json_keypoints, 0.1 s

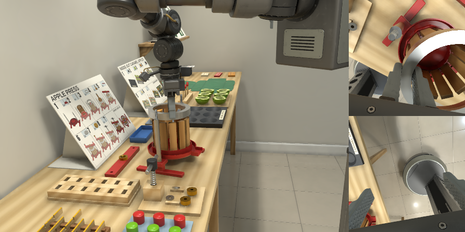R 419 -238 444, 0 0 -100, -70 -71 0, 110. L 385 370 197, 0 0 -100, 88 -47 0, 17. Base. Camera -499 947 511, 80 -53 -29, -56 -82 -5
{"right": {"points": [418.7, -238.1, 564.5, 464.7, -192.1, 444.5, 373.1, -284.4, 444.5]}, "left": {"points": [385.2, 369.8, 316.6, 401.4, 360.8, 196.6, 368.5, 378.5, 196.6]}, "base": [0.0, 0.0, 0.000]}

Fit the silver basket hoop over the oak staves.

{"right": {"points": [419.4, -238.8, 564.1, 465.4, -192.7, 444.1, 373.8, -285.0, 444.1]}, "left": {"points": [385.6, 367.8, 310.4, 394.4, 362.8, 190.5, 376.8, 372.3, 190.4]}}
